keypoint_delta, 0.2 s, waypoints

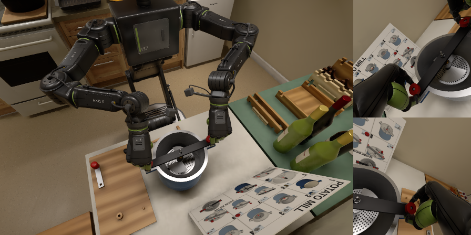R -94 577 218, 2 100 -1, 6 -1 -100, 13, tips 15 26 124, 15 64 126, 6 45 63, -10 42 56, -22 41 51. L 131 578 313, 0 100 0, -4 0 100, 12, tips 15 -29 124, 15 -66 125, 7 -44 64, -10 -41 57, -21 -40 52. Base. Camera 759, 0 81 58, 100 0 0

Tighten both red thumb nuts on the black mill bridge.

R500501501505500487488501515t502510497i503484495m500500500r500500500l500501499 L499500500506500486492499511t501489497i502512497m500499499r500500500l500500499 B500500500
